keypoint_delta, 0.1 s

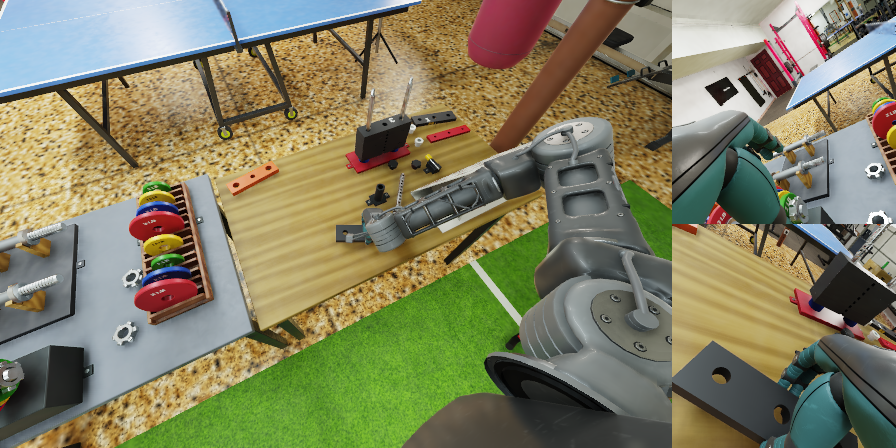R 100 706 375, 0 100 0, 0 0 100, 49, tips 16 15 125, 24 79 125, 7 79 125, -10 42 57. L -481 393 -69, -27 92 28, 65 39 -65, 96, tips 15 12 123, 21 -106 124, 4 -106 125, -13 -107 122. Base. Head -45 60. Camera 760, 0 87 50, 100 0 0

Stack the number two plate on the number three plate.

R505447533503499515499499485t504544485i498476495m499478493r500501499 L500500501 B500500500 E500500
